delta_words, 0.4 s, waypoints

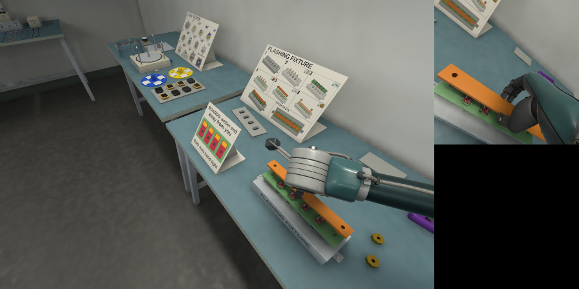R 245 479 287, 1 100 2, 83 -2 56, 27, tips 15 26 124, 24 67 126, 6 67 125, -10 43 56, -22 41 51. Base. Camera 600, 0 71 70, 100 0 0

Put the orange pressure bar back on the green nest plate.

R down 4 near 1 close 14t502522493i499489497m500489496r500499500l500500500 B500500500
